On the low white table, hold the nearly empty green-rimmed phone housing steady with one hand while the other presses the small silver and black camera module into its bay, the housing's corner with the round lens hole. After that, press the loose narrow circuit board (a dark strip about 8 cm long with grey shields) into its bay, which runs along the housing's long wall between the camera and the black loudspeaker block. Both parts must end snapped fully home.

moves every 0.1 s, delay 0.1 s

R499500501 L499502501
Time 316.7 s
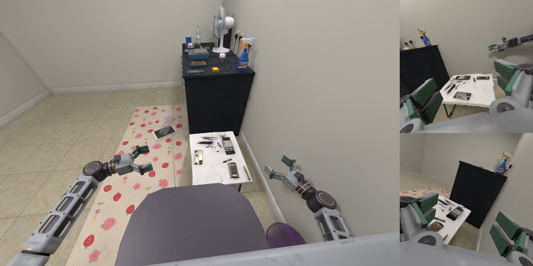C544 R602653351457507590590494543112e597629206 L442636349591506540541495409112e385626228

Le492494494
L498502501e484487496
Le480483497
R499501501 Le479481498
L498503501e480481499
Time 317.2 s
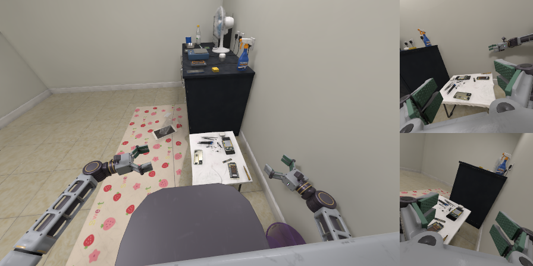C544 R601653351457507590590494543112e597629206 L442636349591506541541495409112e380623228

Le481481499
R500501500 Le482481500
Le482480501
Le483480501
Le484480501
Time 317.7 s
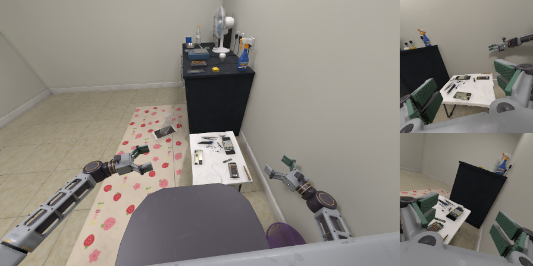C544 R602653351457507590590494543112e597629206 L442636349591506540541495409112e372615231

Le484480502
Le485480502
Le486480502
R498501502 L499503502e488482502
R493503508498499499500 L504506505499497501500e494492498
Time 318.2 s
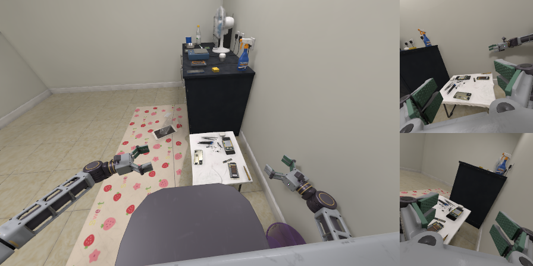C544 R602653351457507590590494543112e597629206 L442636349591506540541495409112e366607234

R485505517495499497500 L511510509498493502500e502504493
R476507527492498496500 L520516514496489503500e509513492
R469509534490497495500 L525519519496486504500e512516494
R467511536489497494500e529496530 L526520520495484504500e509512500
R467512535489497494500e525497534 L526520519495484504500e502502508
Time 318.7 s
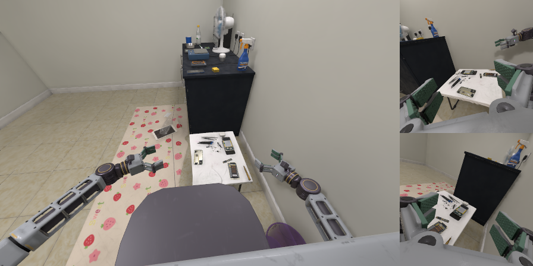C544 R590657363455520587588494547112e608627214 L452643356582513555556493418112e370612234

R469511532490497495500 L523519517496485504500e497495516
R473510529491498495500 L520518515496487504500
R475510527492498496500 L519518514496488503500
R476509525492498496500 L518517513497489503500
R477510523492498496500 L517517512497490503500e495483537
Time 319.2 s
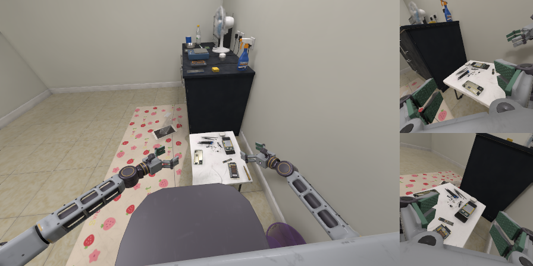C544 R576662379453537580585494553112e620625236 L464652364565523573576491435112e372614242

R478510523492498496500 L516517512497490503500e500486536
R475512527492498496500 L519521514496488504500e509493538
R470515532490498495500 L524523518495485504500e519502540
R467518534489497494500 L528526519495484505500e530514536
R466518535489497494500 L529527518495484505500e540522529
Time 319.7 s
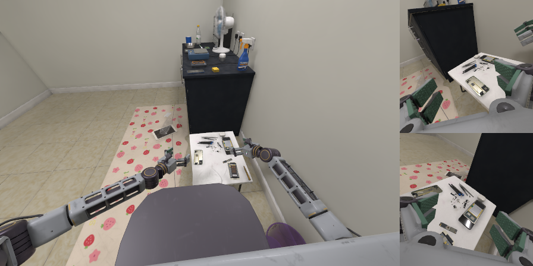C544 R561669394453553571582496557112e612630255 L476662372544532584589492456112e377613259

R467519534489497494500 L529527518494484504500
R467519534490497494500 L530526519494484504500
R468520533490497495500 L529526519495484504500
R469520532490498495500 L528526517495485504500
R473518527491498495500 L524523515496487504500
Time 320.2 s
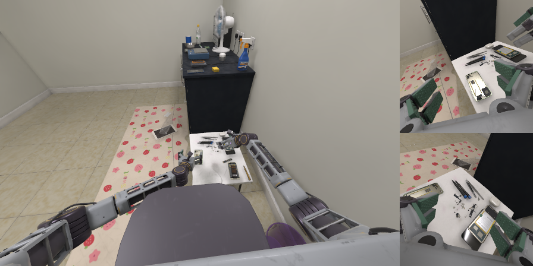C544 R544679412456570556578499563112e595630282 L491676382515542589599497485112e402625272

R479515521493498496500 L519518512497489503500
R486510514496499497500 L512512508498492501500
R494505506 L505506503
Le505499504
hold
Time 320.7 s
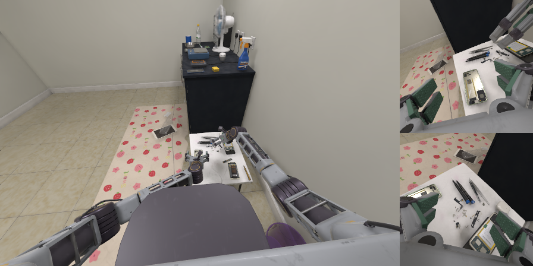C544 R536684419459577549576500564112e582624297 L498683386501546589600500499112e421629276

R499502501
L500503501499500500500
hold
hold
hold
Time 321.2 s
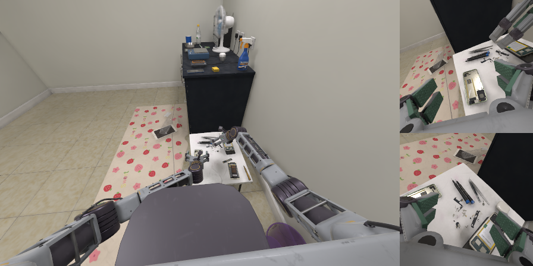C544 R536684420459577549577500564112e582624297 L499683387501547588600500499112e421628277

hold
R499504501 L499503500
hold
L499503501
hold
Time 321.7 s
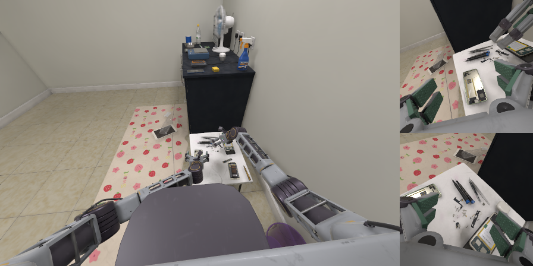C544 R536684420459577549576500564112e582624297 L498683386501547588600500499112e421628277

hold
hold
R499507501e507507495 L500507500e503506500
R499516501e507515495 L500515500e503514500
R499524500e506522495 L499523500e504520500
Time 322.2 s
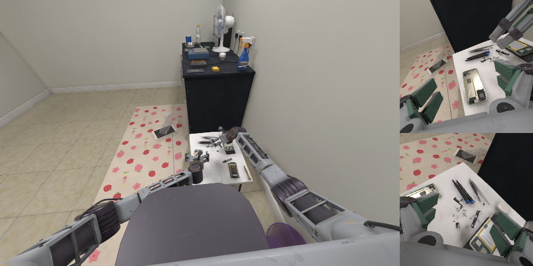C544 R536684420459577549576500564112e582623297 L498683387501547588600500499112e421628277

R499525501e506523495 L500526501e505522500
R500523501e506523495 L500524501e504521500
R500519501e507522495 L500519501e502520501
R499511501e508517495 L499511501e500514501
Re507508495
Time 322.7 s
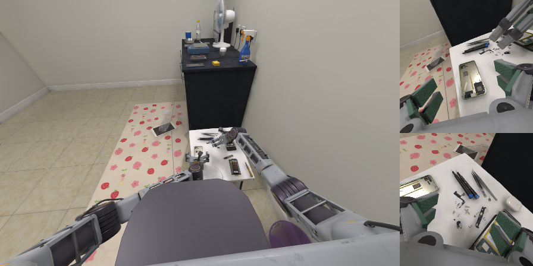C544 R536685420459577549577500564112e582623297 L499684386501547588600500499112e422628277

hold
hold
L500503500
R499503500500500500460 L500503500500500500474
R500502500500497500460 L500505501499500500500
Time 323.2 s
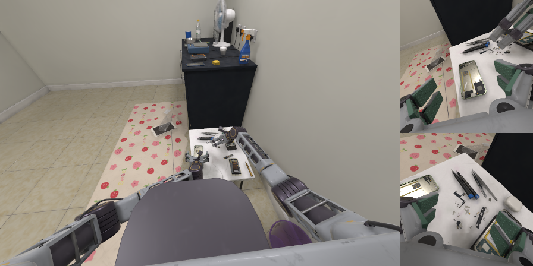C544 R536684420459577549577500564112e583624297 L499683387501547588600500499112e421628277

R500502499499494500460 L501508503
R500502498499489499460 L501513504498500500500
R500503496499484499460 L501518503497499500500
R501504496499482499500 L500518503
R500505496499481499500 L501514501499500500500
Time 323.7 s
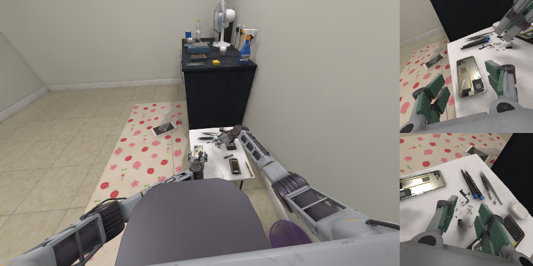C544 R537685418451578540563500578042e583621300 L499689388500550587600500500086e425629278

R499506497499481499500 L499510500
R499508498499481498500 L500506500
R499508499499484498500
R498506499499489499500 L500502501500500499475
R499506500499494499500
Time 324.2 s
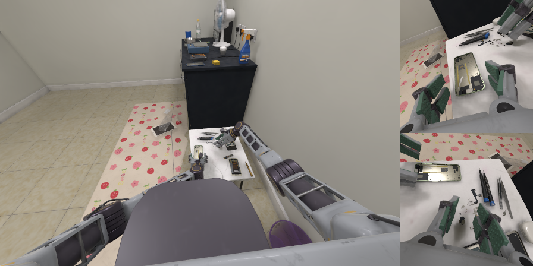C544 R537687416443579521534500594043e578613309 L499692388500550587600500500086e427629277

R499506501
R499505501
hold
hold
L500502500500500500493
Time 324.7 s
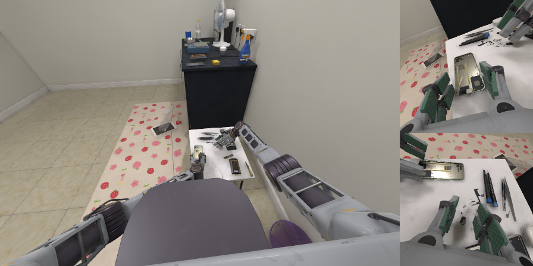C544 R537689416443580519531500595043e575610312 L499692388500550587600499500066e427629277

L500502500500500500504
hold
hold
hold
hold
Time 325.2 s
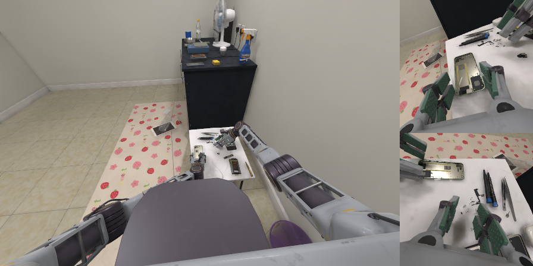C544 R537689416443580519531500595043e575610312 L499692388500550587600500500066e427629277

L499502501
R500501501500500500503 L499502501500501500500
R499498497500499501500 L500502500500504500500e496497504
R499496492 L500501499499507500500
R498496484500499502500 L500501496499512500500
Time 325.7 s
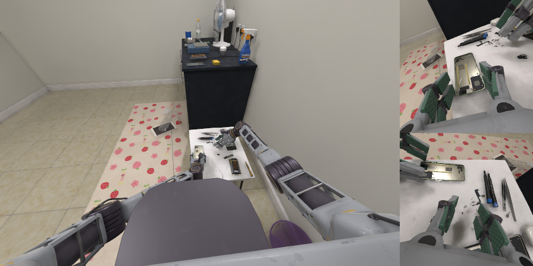C544 R537688415442579519531500595046e577611311 L500692388504550587600500496066e425629278

R497498478 L501501491500515500500
R497502475501499502500 L501501487500516500500
R497504476501499502500 L501501485500517500500
R497507483500499502500 L501502484500517500500
R498508491500499502500 L501503483500517500500e476488503
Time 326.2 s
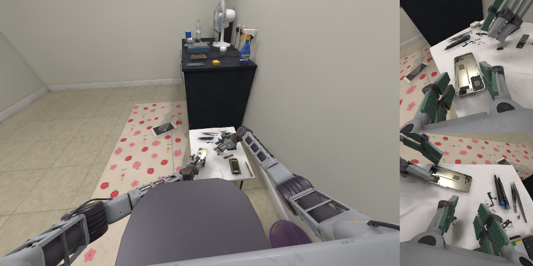C544 R536687403440578519529500596046e586622298 L500691381528550582595500468066e413626277

R498507496 L502504483499517500500
R499505499 L502503484499517499500
L502503486499517499500e482482511
L500504489500516500500e486479516
L500504494500513500500e491481516
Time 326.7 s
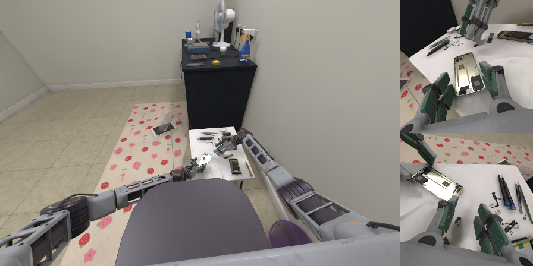C544 R535689401438577518529500596046e587624296 L502691372552550569580500440066e401620278

L500504497499510500500
R499502501 L499504499499506500500
L498504500500503501500
hold
hold
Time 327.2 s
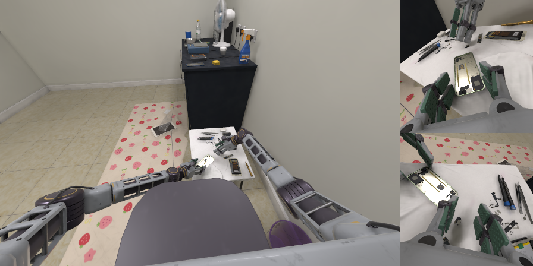C544 R535689401438577518529500596046e587624296 L502691371561550562571500430066e398614282

L499504500
L499504500500500500500
hold
hold
R499502500500500500480
R500502498
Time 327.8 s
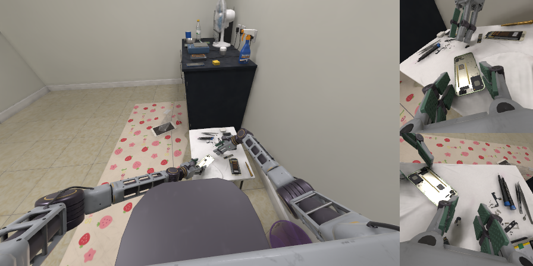C544 R535689401438577518529500596046e587624296 L502691371561550562571500430066e398615282

R501503497
R501504497499501500500
R500505497
R500506498
R500507499
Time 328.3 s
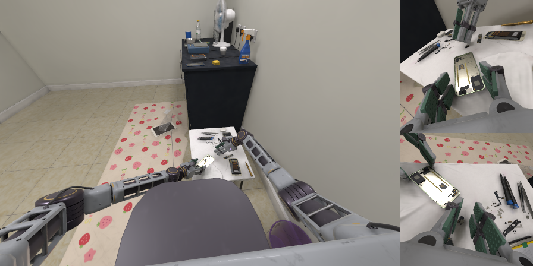C544 R536690399438577518530501596026e588625294 L502691371561550562571500430066e398615282

R500507499500501500500
R500507500
R500507500
R499507500
R499506500
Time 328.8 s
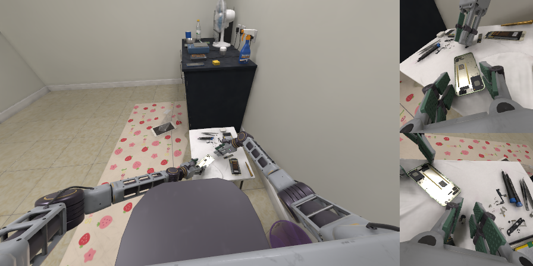C544 R536693399438576519530500595026e588625294 L502691371561550562571500430066e398615282

R499505501
R499505501
R499506501
R499502501 L499502500500500500500
hold
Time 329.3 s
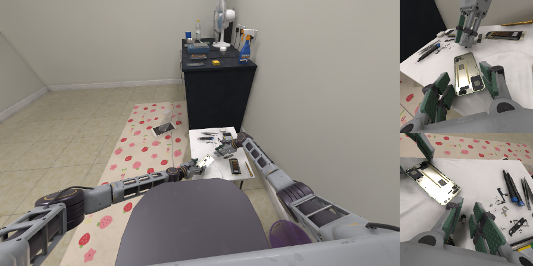C544 R536694399439576519531500595025e587625294 L502691371561550562571500430066e398615282

R500502500
hold
hold
R499502501
R499502501500500500487
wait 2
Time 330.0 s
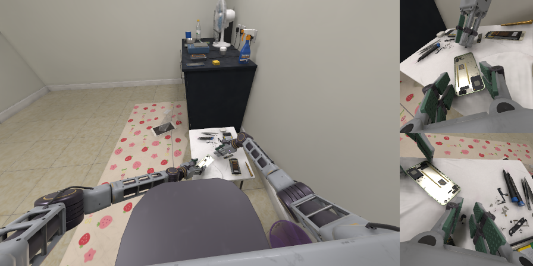C544 R536694399439576519530500595025e587625294 L502691371561550562571500430066e398614282

hold
R499502500500500500497
hold
R500501501
R500498501
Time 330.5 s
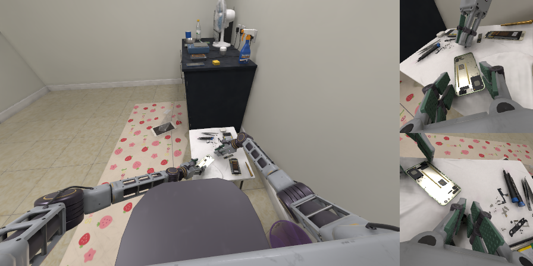C544 R536694399438576519530500595014e587626293 L502691371561550562571500430066e398614282

R500495501
R500491500
R499489500
R499492501
R500497501
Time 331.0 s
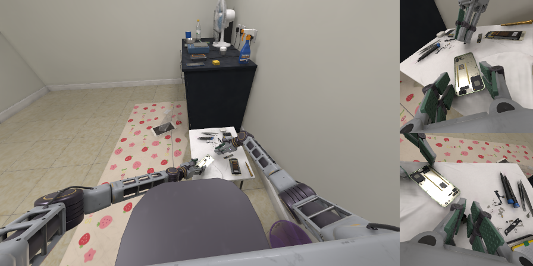C544 R536690398439576520530500595014e589626293 L502691371561550562571500430066e398614282

hold
hold
hold
R498498500500503499500
R497494499500507499500
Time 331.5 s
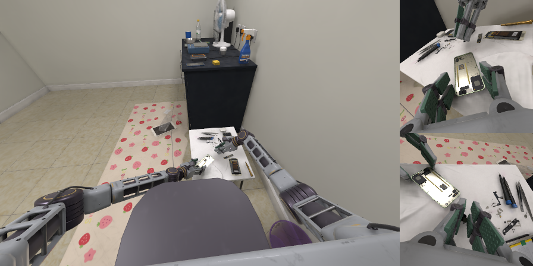C544 R536688399439576520531500595014e589625293 L502691371561550562571500430066e398614282

R493492495500511500500
R488493491500513500500
R484497488500515500500
R482502487500515500500
R482508487500515500500
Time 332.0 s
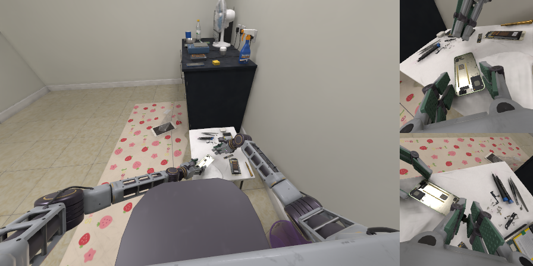C544 R530684394445577533552500585014e592630283 L502691371561550562571500430066e398614282

R485511489499514500500
R490512493500511500500
R495511497500508500500
R497509499e504502491
R499507500
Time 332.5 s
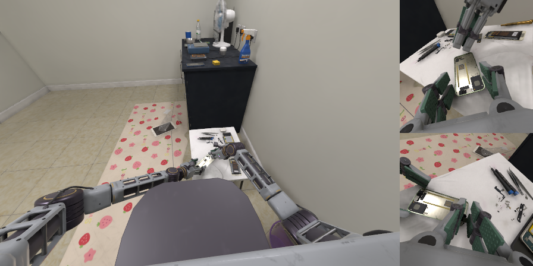C544 R525689389453577544568500573014e588636274 L502691371561550562571500430066e398614282

R500505500
R500503500500501500500
hold
hold
hold
R498503500
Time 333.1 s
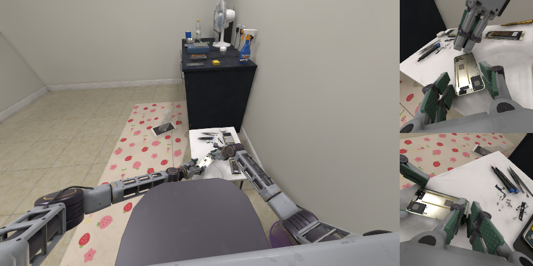C544 R525690389453577544569500572014e588636273 L502691371561550562571500430066e398614282

R497505500
R497506500
R498506501
R499505501
R499505501
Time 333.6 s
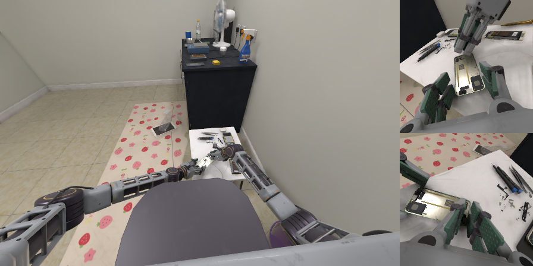C544 R524692389453577544569500572014e587636273 L502691371561550562571500430066e398614282

R499504500
R499503500
hold
R500502501500500500510
R500502501500500500508
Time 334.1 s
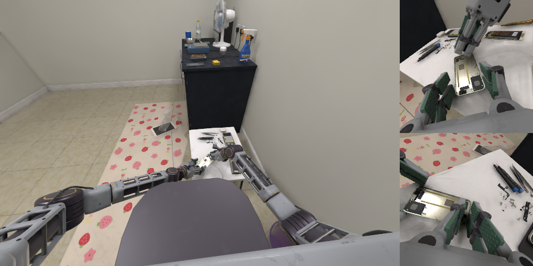C544 R524692389453577544569500572014e587636273 L502691371561550562571500430066e398614282

hold
R499502500
R499501500
R499499500
R499498501
R500499501
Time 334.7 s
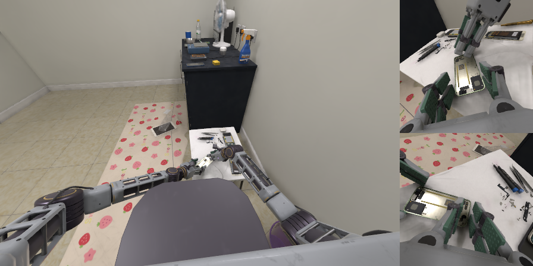C544 R524692389453576544569500572022e587636273 L502691371561550562571500430066e398614282

R499500501500500500478
hold
R498502501
R497502501
R497503501
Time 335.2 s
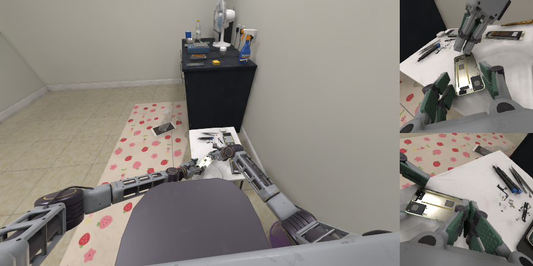C544 R524691389453576545569500572000e587636273 L502691371561550562571500430066e398614282

hold
R499503501
hold
hold
hold
R500503500499500499500
